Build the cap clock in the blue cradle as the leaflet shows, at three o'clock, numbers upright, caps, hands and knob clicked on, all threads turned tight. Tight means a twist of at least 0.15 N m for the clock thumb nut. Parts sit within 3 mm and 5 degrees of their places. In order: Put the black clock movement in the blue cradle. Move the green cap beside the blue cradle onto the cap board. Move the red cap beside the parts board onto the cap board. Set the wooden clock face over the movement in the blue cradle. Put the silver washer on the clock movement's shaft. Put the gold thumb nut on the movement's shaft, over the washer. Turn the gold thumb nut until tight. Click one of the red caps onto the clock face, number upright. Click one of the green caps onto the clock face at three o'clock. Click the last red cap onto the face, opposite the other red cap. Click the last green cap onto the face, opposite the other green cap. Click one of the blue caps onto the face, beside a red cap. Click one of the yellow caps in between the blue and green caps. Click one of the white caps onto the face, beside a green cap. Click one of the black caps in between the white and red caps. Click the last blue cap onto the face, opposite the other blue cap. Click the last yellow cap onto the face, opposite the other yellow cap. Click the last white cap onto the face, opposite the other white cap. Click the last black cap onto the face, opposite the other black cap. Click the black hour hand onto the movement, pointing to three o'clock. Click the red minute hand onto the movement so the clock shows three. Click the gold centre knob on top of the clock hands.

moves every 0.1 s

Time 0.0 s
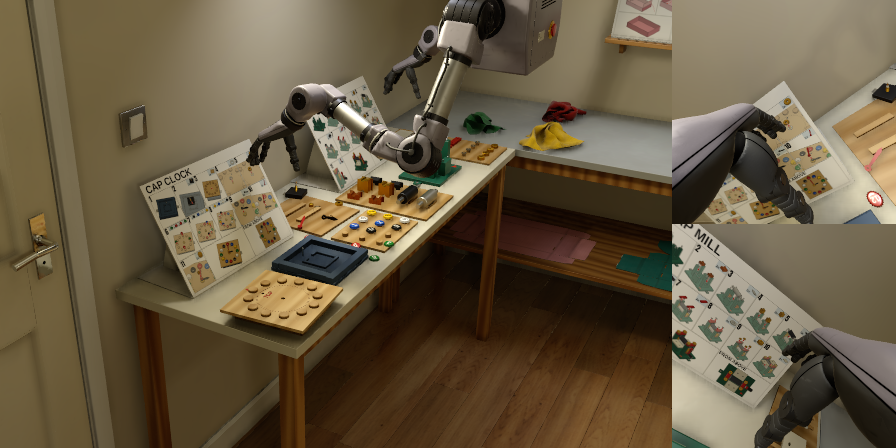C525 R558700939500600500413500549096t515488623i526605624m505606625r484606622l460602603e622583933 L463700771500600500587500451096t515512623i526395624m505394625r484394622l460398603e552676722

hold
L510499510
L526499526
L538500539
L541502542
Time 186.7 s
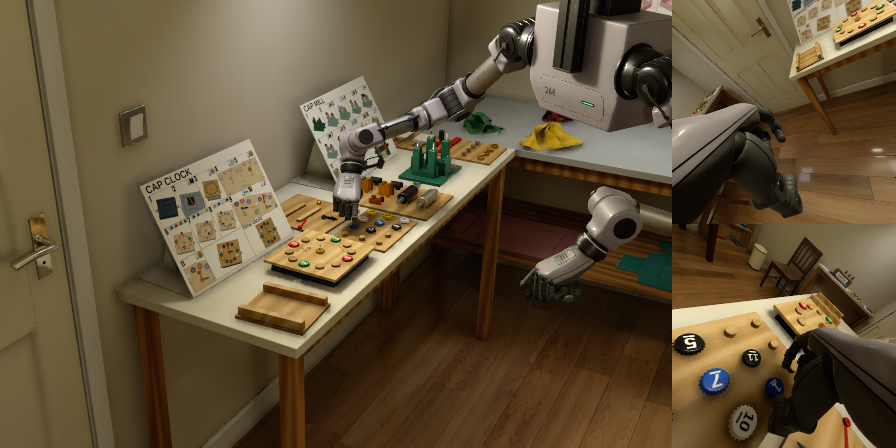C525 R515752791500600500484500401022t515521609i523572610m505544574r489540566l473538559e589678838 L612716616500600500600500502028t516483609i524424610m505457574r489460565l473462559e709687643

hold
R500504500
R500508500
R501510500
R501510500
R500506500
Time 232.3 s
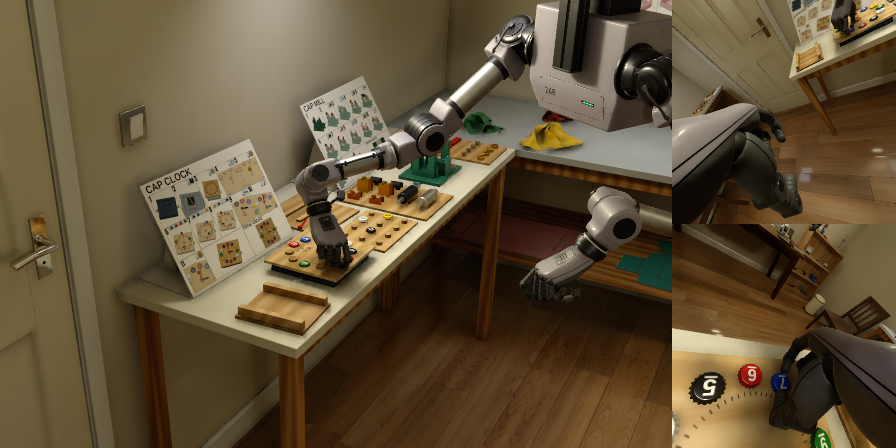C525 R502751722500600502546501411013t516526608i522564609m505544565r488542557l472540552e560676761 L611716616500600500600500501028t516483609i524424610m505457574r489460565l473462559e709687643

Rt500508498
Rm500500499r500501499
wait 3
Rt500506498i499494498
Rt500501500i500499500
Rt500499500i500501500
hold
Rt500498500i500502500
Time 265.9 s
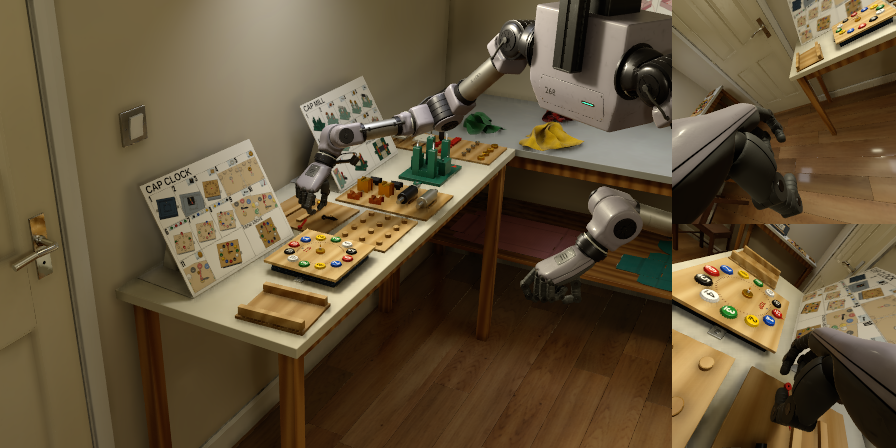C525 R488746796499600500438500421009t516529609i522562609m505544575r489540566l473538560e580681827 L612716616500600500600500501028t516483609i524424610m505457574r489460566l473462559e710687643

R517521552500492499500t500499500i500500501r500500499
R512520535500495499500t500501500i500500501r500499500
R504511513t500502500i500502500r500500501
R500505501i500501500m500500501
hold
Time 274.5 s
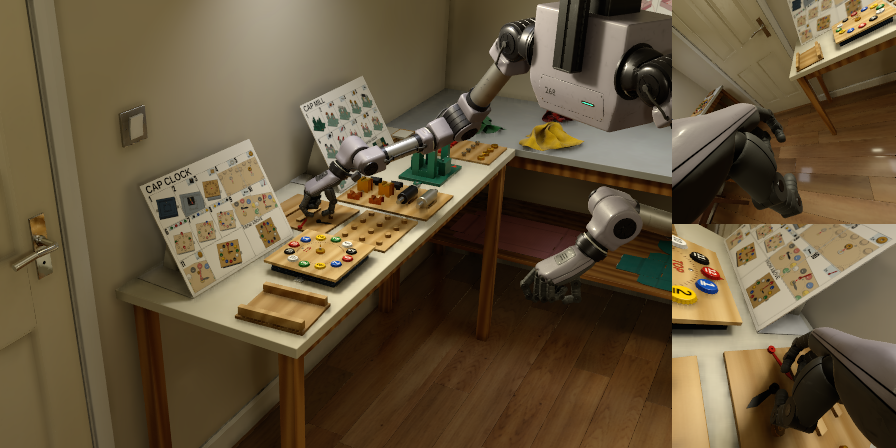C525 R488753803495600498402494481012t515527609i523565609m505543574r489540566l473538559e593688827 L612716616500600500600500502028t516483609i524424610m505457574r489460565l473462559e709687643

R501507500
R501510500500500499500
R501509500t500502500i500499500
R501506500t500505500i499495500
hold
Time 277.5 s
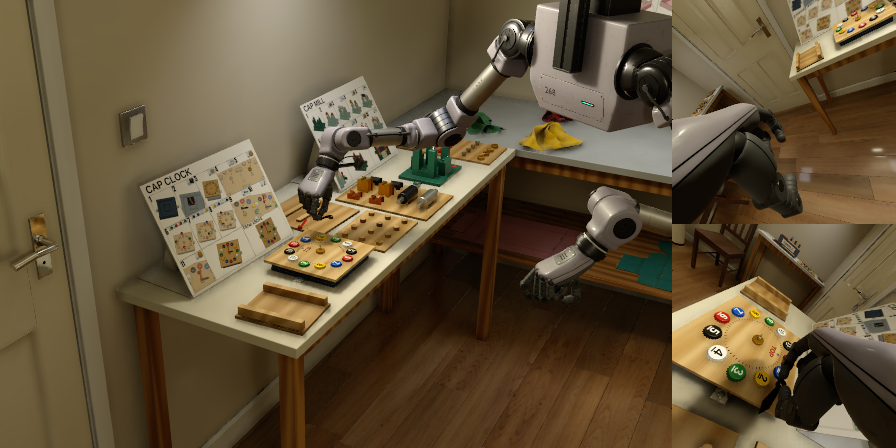C525 R490739767498600496445495416001t513534609i522555610m505545564r488542557l472540552e580689814 L612716616500600500600500502028t516483609i524424610m505457574r489460565l473462559e709687643

R502500441499462499500
R501505441499463499500
R501510447500467500500
R502509466500478500500
R501506487
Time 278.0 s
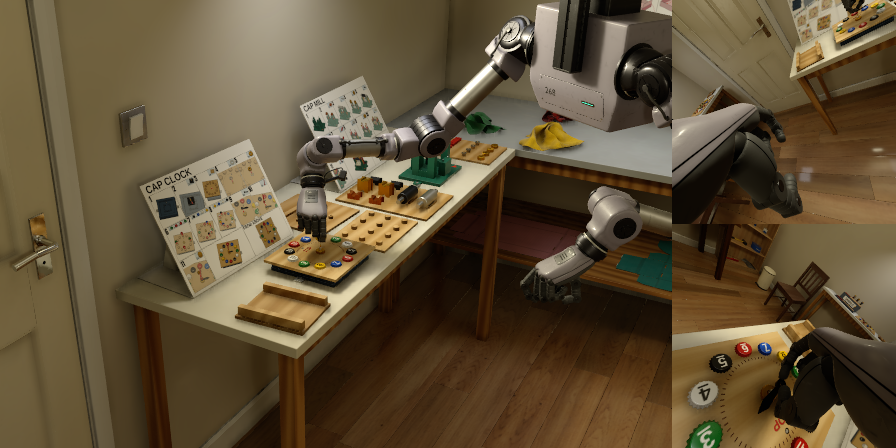C525 R492742739501600495503495400001t513534609i522555610m505545563r488542556l472540552e565685784 L611716616500600499600500502028t516483609i524424610m505457574r489460565l473462559e709687643

hold
hold
hold
hold
R500501501500501500500
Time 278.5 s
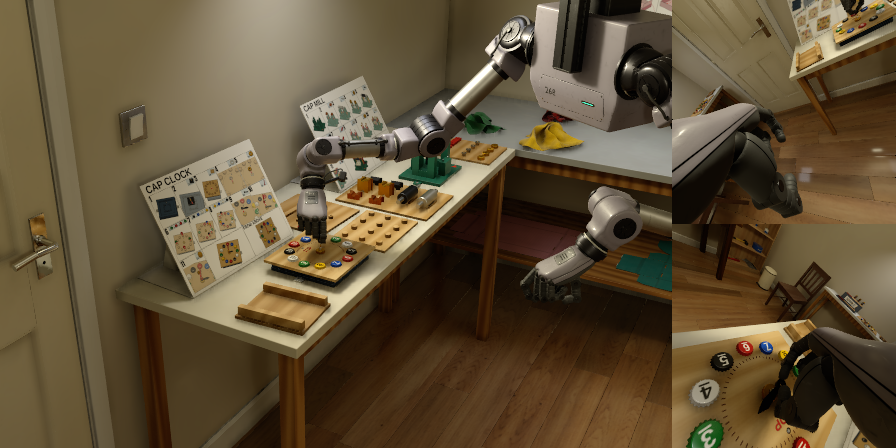C525 R492742740501600495503495400001t513534609i522555610m505545563r488542556l472540552e565684783 L612716616500600500600500502028t516483609i524424610m505457574r489460565l473462559e709687643

R500501501500506499500
R500502501500512499500
R500503501501515499500
R500503500501515499500
R499503499500509499500
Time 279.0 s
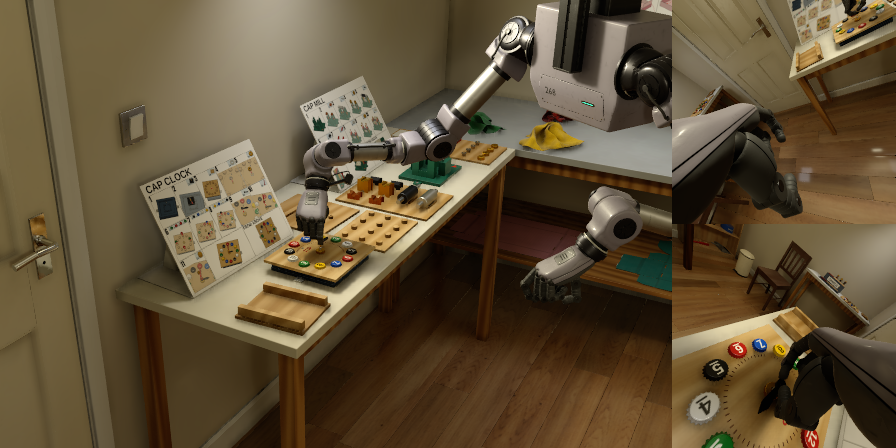C525 R492744740502600495481496402001t513534609i522555610m505545563r488542556l472540552e569688786 L612716616500600500600500502028t516483609i524424610m505457574r489460565l473462559e709687643

R500505500t506517491r500501499l500501499
R500505500
R500506500
R500506500
R500506500
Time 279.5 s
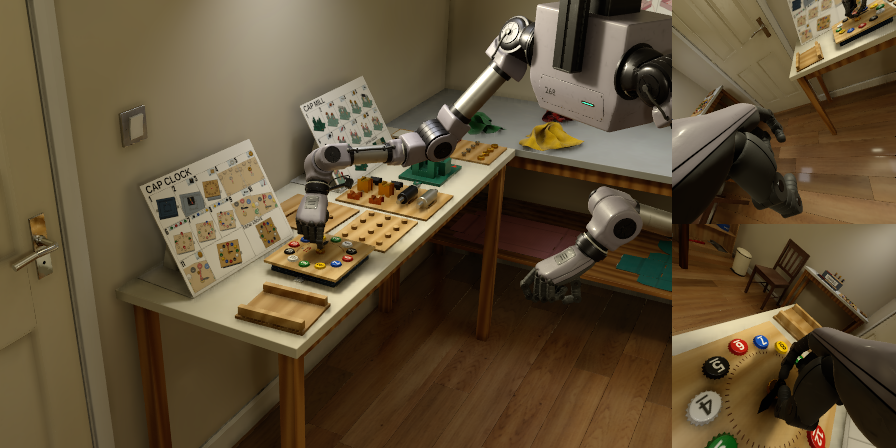C525 R492746740503600495481496402001t513534609i522555610m505545563r488543556l472541551e570688786 L612716616500600500600500502028t516483609i524424610m505457574r489460565l473462559e709687643

R500506500
R500506500
R500505500
R500500500
hold
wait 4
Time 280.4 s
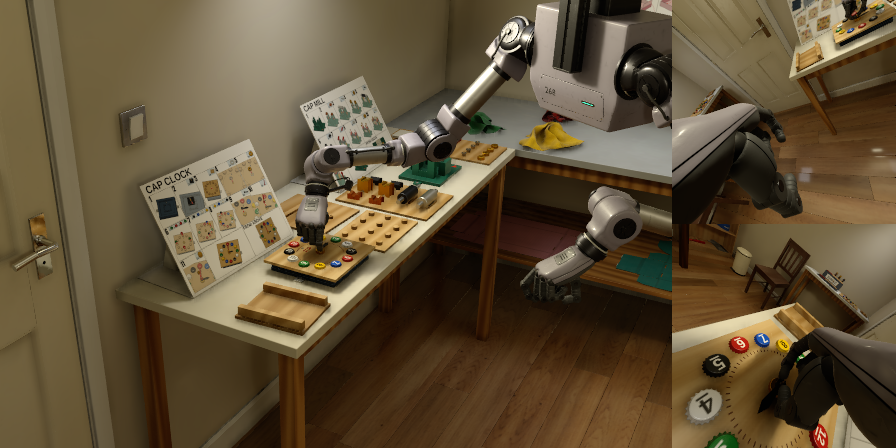C525 R491748740502600495481496402001t514534609i522555610m505545563r488543556l472541551e569688785 L612716616500600500600500502028t516483609i524424610m505457574r489460565l473462559e709687643

R501500500500501500500
Rt507517491i499485489
R500501500500502500500
R500503500
R500505500
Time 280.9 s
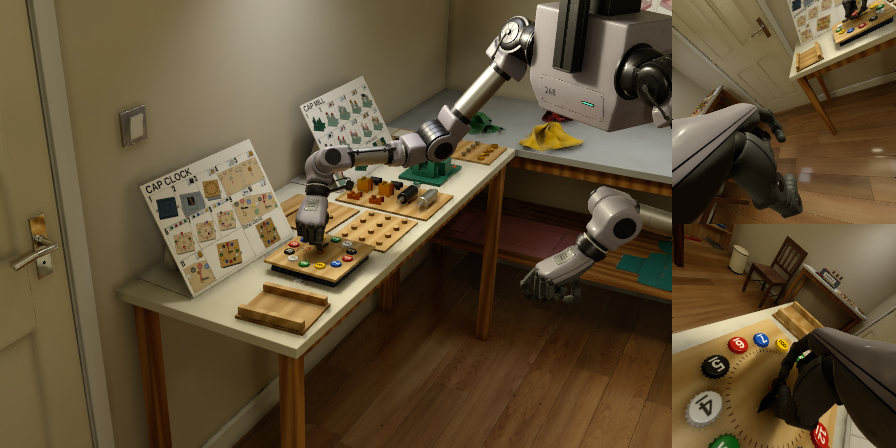C525 R491748740502600495478496402001t514534609i522555610m505545563r488543556l472541551e570689785 L611716616500600500600500501028t516483609i524424610m505457574r489460565l473462559e709687643

R501507500
R502509500
R502512500
R502512501t503517493i499485491
R501500499500500500500
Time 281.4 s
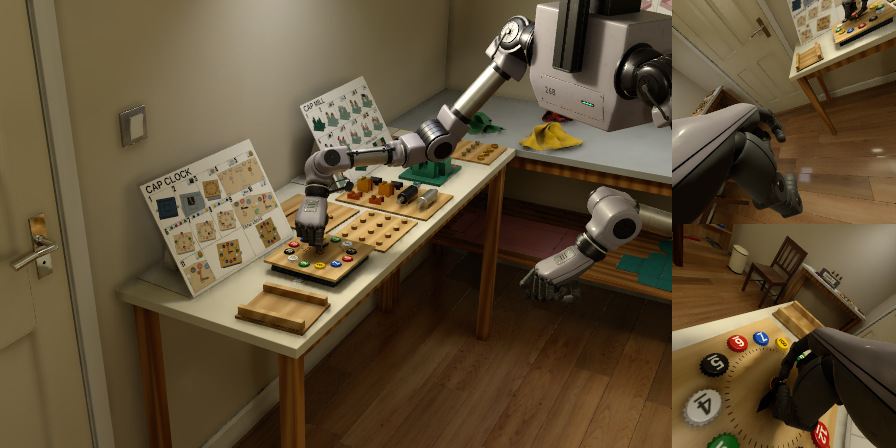C525 R491748740502600495478495402002t515533608i522555609m505545563r488543556l472541551e570688785 L611716616500600500600500501028t516483609i524424610m505457574r489460565l473462559e709687643

R502499500
hold
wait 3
Rt502512494i499488492
Rt501504498i500496498
Rt500499500i500501500
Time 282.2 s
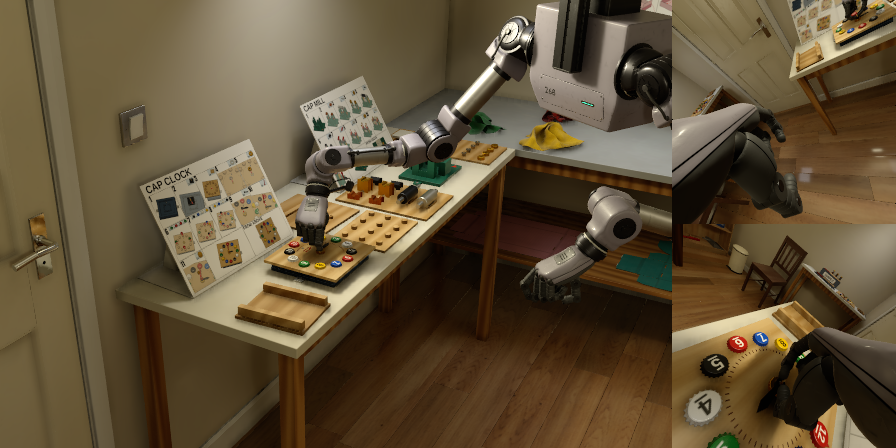C525 R491748740502600495478496403001t515533609i522555610m505545563r488543556l472541551e570689785 L611716616500600500600500502028t516483609i524424610m505457574r489460565l473462559e709687643

hold
Rt500499500i500502500
R501501500t500498500
Rt500496500i500503500
Rt501492501i501508500m500499503r500499503l500499502
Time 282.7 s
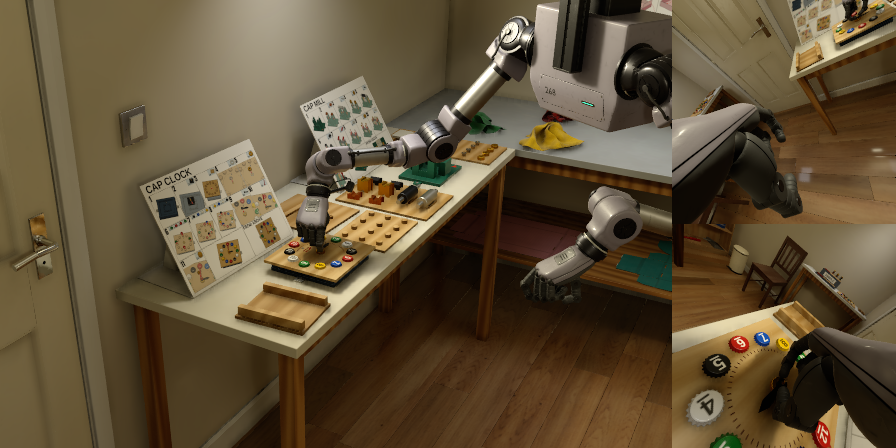C525 R492748740502600495478495402005t515531609i522557610m505545563r488543556l472541551e570689785 L612716616500600500600500502028t516483609i524424610m505457574r489460566l473462559e709687643

Rt501496500i501507500m500500506r500498506l500499504
Rt500499500m500500506r500497507l500499504
Rt500502499i500501499m500500506r500498506l500499505
Rm500499505r500499504l500499504
Rr500500503l500499503
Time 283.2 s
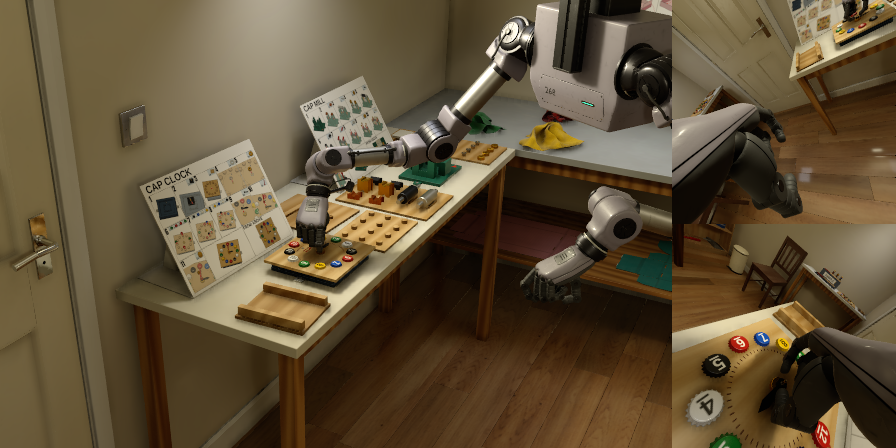C525 R492748740502600495478495402010t515528608i522564609m505543572r489540564l473539557e570689785 L612716616500600500600500502028t516483609i524424610m505457574r489460565l473462559e709687643

Rt500501500m500500502l500499502
Rm500500501l500499502
hold
R501498500
R505484499500502500500
R509470499501506499500
R512464506501516499500
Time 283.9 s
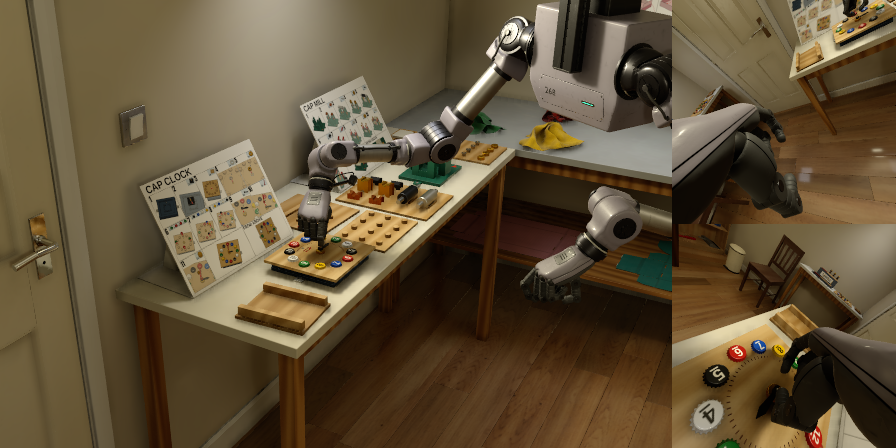C525 R493741740502600495475496403009t515529608i522564609m505543574r489540566l473538560e573691788 L612716616500600500600500501028t516483609i524424610m505457574r489460565l473462559e709687643

R511466514501527500500t500499500
R508473521501533500500
R503483523501534500500i500501500
R499488525501534499500
R497492527502535499500
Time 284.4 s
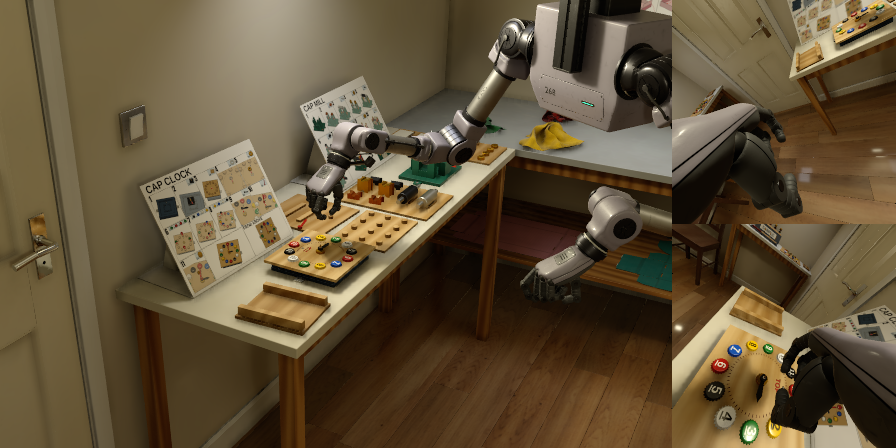C525 R496729750500600497427498432011t515528608i522565609m505543574r489540566l473538560e586696800 L612716616500600500600500502028t516483609i524424610m505457574r489460565l473462559e709687643

R495496528502534499500
R494499528502534499500
R492502529502535499500
R491504530502534499500
R490507531502535499500
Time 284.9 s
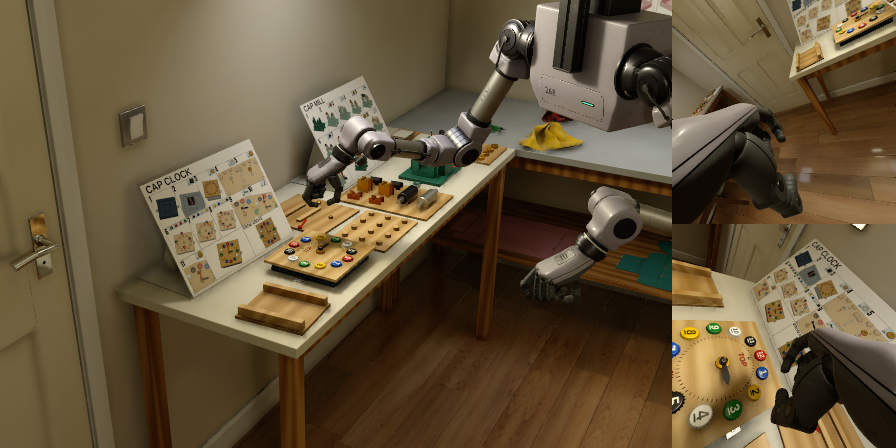C525 R493728765501600499401501488011t515528608i523565609m505543574r489540566l473538560e590698800 L612716616500600500600500502028t516483609i524424610m505457574r489460565l473462559e709687643

R488510532502535498500
R486514533501535498500
R484518534501534499500
R482525535501533499500
R480533535501531498500
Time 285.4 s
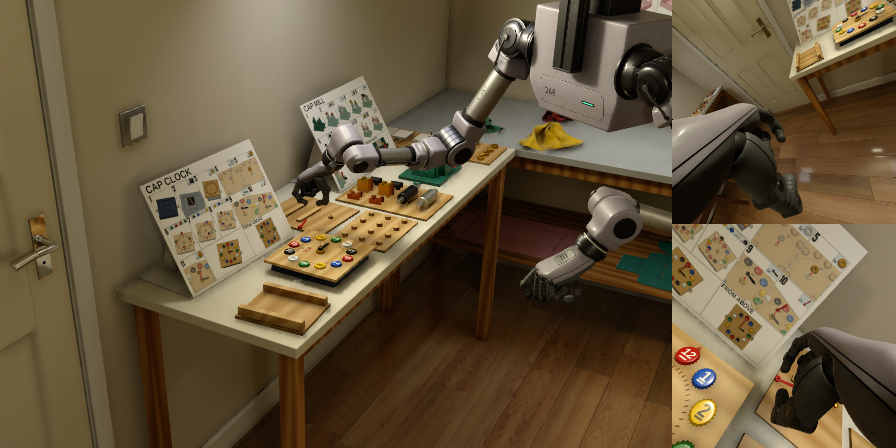C525 R485736783503600498413504549011t515528608i523565609m505543574r489540566l473538560e583696797 L612716616500600500600500502028t516483609i524424610m505457574r489460565l473462559e709687643

R478541531501524498500
R479543524501516499500
R487533513501509500500
R496515504
R500506501
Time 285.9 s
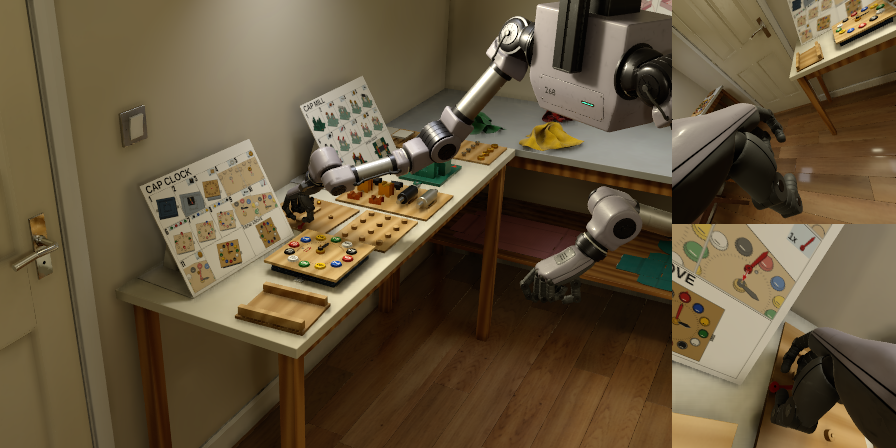C525 R477753793505600497429505570011t515528608i523565609m505543574r489540566l473538560e573690789 L612716616500600500600500502028t516483609i524424610m505457574r489460565l473462559e709687643

hold
hold
hold
R501504500
R501508500
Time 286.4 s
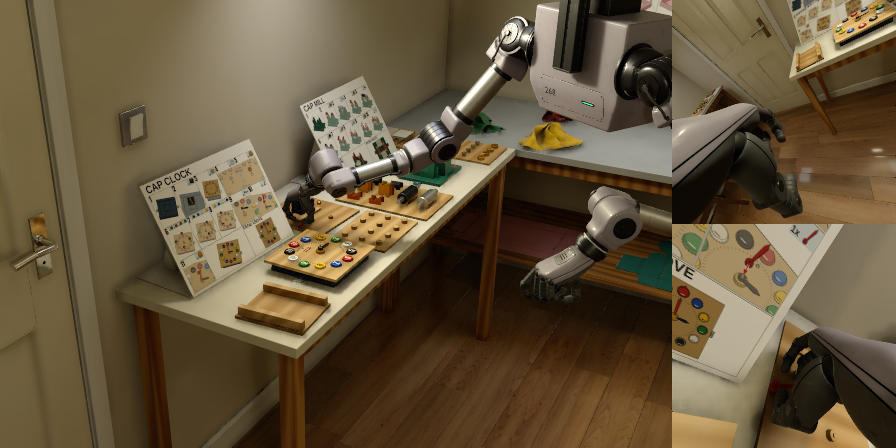C525 R477754793504600498429505570011t515528608i523565609m505543574r489540566l473538560e573691789 L612716616500600500600500502028t516483609i524424610m505457574r489460565l473462559e709687643

R500510500
R500510500t500502500i500499500
Rt500505500i499495500
hold
R500500500i499495500
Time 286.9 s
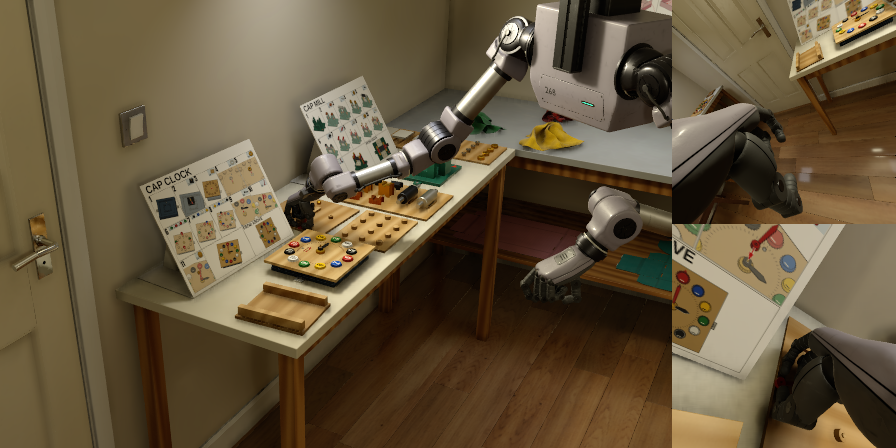C525 R477757793504600498429505570004t515532608i522560609m505543574r489540566l473538560e572690788 L612716616500600500600500502028t516483609i524424610m505457574r489460565l473462559e709687643

Rt500502500i499495500
Rt500502500i499495500
Rt500502500i499495500
Rt501500499i500498499
Rt501503498i500497498m500500499r500500499l500500498
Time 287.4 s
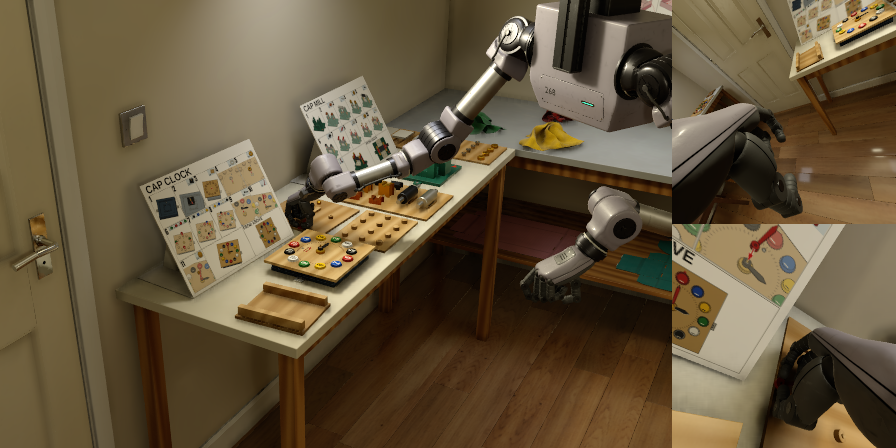C525 R477757793504600498429505570001t515533608i522556610m505543574r489540566l473538560e572690788 L611716616500600500600500502028t516483609i524424610m505457574r489460565l473462559e709687643

Rt501505498i500495498m500500498r500500498
Ri500496498m500500497r500500497l500500498
Ri500495498l500500498
Rt501506498i500494497m500500498r500501498
Rt501507498m500500498r500501498l500501498
Rt501508497i500493496m500500498
hold
